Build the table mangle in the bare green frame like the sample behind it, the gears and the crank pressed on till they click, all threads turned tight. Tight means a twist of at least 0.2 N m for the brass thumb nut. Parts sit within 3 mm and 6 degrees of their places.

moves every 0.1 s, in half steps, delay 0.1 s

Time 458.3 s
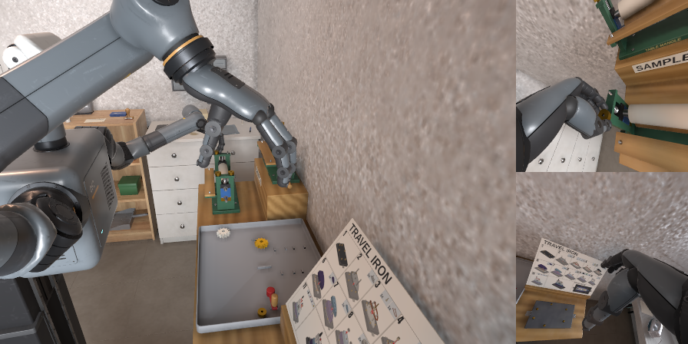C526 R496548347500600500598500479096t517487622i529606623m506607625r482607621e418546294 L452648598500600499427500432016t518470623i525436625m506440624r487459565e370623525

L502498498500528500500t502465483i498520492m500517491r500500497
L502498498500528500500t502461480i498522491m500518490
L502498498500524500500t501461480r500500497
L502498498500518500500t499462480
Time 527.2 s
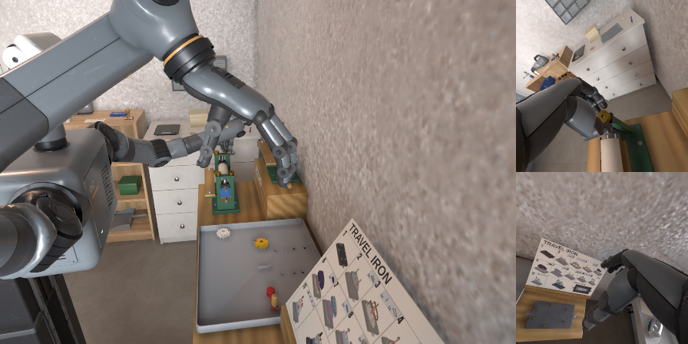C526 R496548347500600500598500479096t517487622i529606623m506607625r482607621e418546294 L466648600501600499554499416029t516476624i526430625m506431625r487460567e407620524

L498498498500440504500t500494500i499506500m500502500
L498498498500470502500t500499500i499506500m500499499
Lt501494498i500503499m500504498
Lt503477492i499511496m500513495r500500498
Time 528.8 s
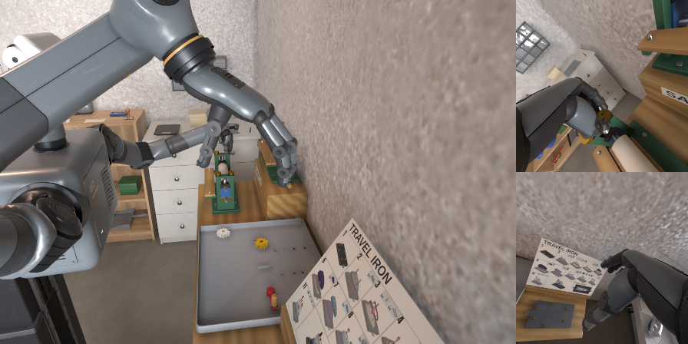C526 R496548347500600500598500479096t517487622i529606623m506607625r482607621e418546294 L466648600500600499475499403015t517468623i525436625m506439624r487459558e390623526

L500498500500600500500r500499499
L500498500498582498500
L500498500498564498500
L500498500500552498500
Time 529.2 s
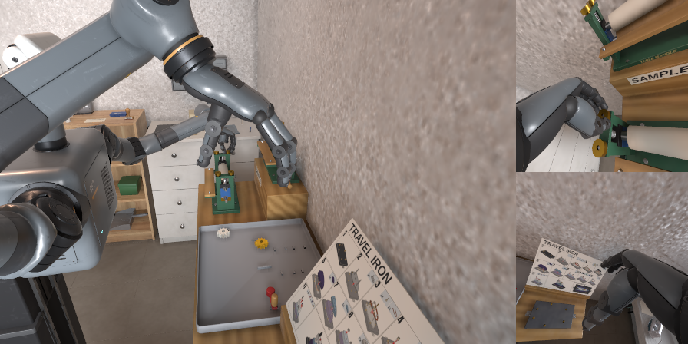C526 R496548347500600500598500479096t517487622i529606623m506607625r482607621e418546294 L465648600500600499420499440015t517468623i525436625m506439624r487458557e381619528

L500498500500550498500
L500496500500550500500
L500496500500548500500
L500498500500548500500
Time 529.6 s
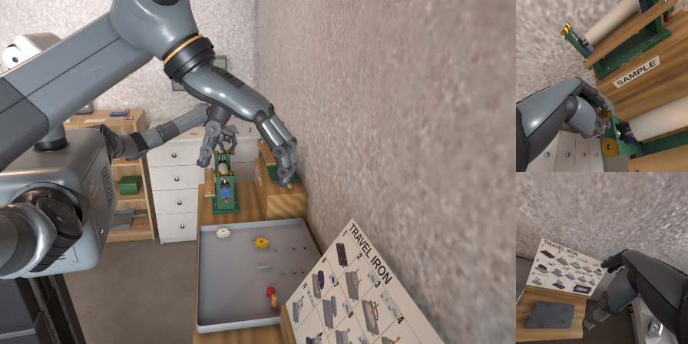C526 R496548347500600500598500479096t517487622i529606623m506607625r482607621e418546294 L465648600500600499404500474015t517469623i525436625m506439624r487458557e384615530

L500496498500548500500t504468486i499518493m500514493r500499500
L500496498500542500500t501487496i499507498m500506498
L500498498500532500500t500501500i500499500m500499500r500501500
L500496498500520500500i500499500r500501500
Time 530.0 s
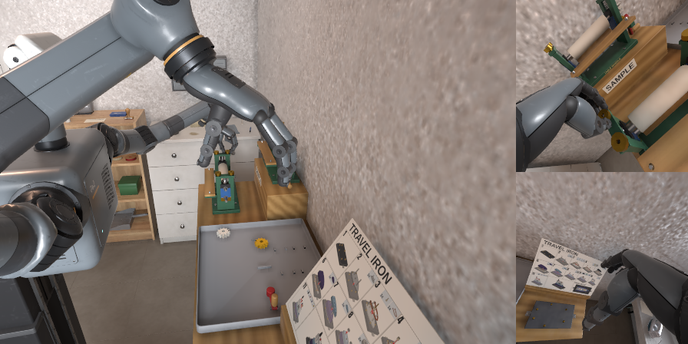C526 R496548347500600499598500479096t517487622i529606623m506607625r482607621e418546294 L466648600500600499400500506016t518469623i525435625m506439624r486457557e392609532

L498498498500504500500t499501500i500498500m500498500
L498498498500476502500t499501500i500498500m500498500
L500500498500448502500t500505500i500495500m500495500r500500501
L500500500500420500500t500506500m500493500r500501505
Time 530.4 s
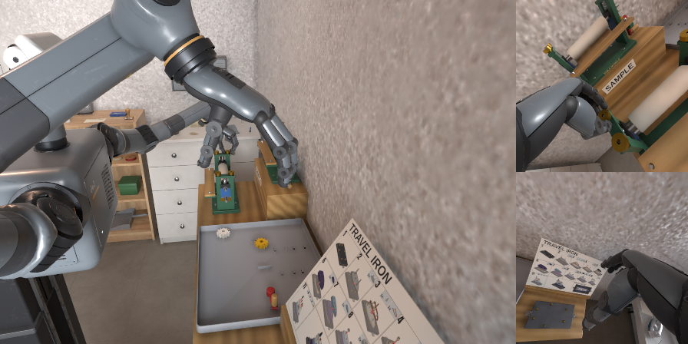C526 R496548347500600500598500479096t517487622i529606623m506607625r482607621e418546294 L466647600499600499400499499022t517472624i525433625m506435624r487458557e393609532

L498500500500402500500t500504500i500499500m500495500r500501507
L500500498500394500500t500501500m500498500r500502506
L504500498500392500500i500501500r500500505
L506502498502388500500
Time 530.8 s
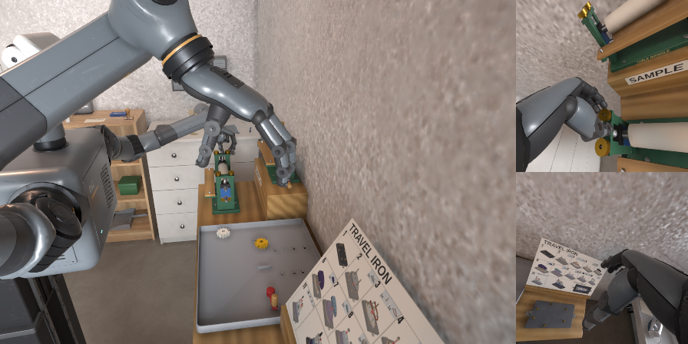C526 R496548347500600500598500479096t517487622i529606623m506607625r482607621e418546294 L465647600499600498426499433030t517477624i526431625m506430624r487460564e380617529

L504502500502386500500r500500502
L502502502500386500500
L500500502500384500500r500500501
L500500502500384502500
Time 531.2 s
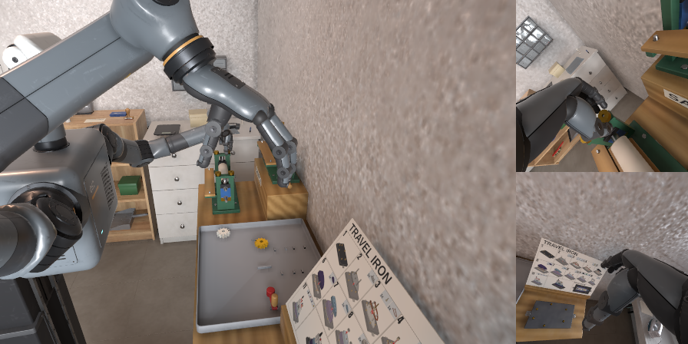C526 R496548347500600500598500479096t517487622i529606623m506607625r482607621e418546294 L466647600501600499500499400030t517476624i526431625m506430624r487460566e389621527

L502500500500384502500t500499500i500502500
L502498498500398502500t500495500i499505500m500504501
L500498498498420502500i499506500
L498500498498450502500t500495500i499506500m500505500
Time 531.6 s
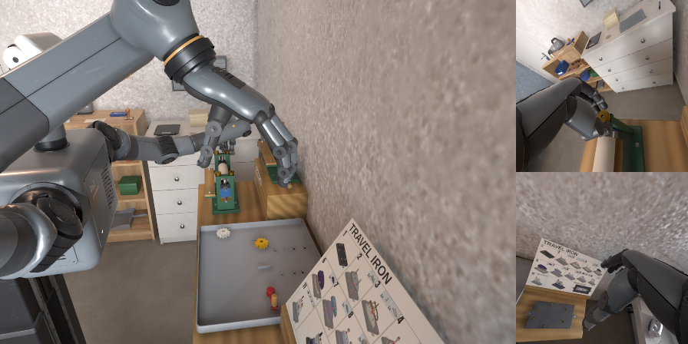C526 R496548347500600500598500479096t517487622i529606623m506607625r482607621e418546294 L466647600501600500571499429025t517474624i525434625m506432625r487460567e414616523

Lt500499500i499506500m500506500
L496500500500496502500t500501500i500501500m500506500
L498500500t500498500i500504499m500501500
Lt502479494i499511496m500506496r500500498
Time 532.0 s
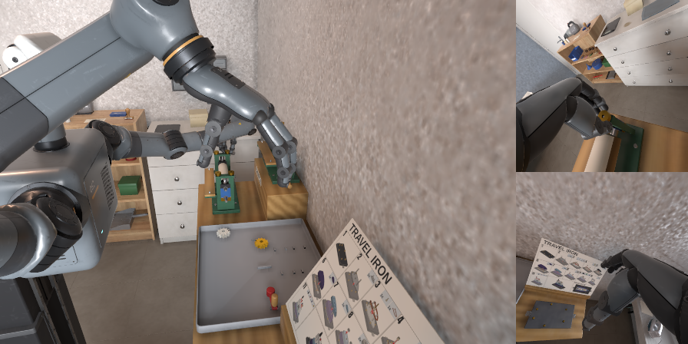C526 R496548347500600500598500479096t517487622i529606623m506607625r482607621e418546294 L466647600500600499581500441021t517474624i525437625m506438625r487460567e423610521

Lt504466487i499517494m500511494r500500497
L500498498500508500500m500512494
L500498500500520500500i499518494m500512495r500500497
L500498500500534498500r500500497
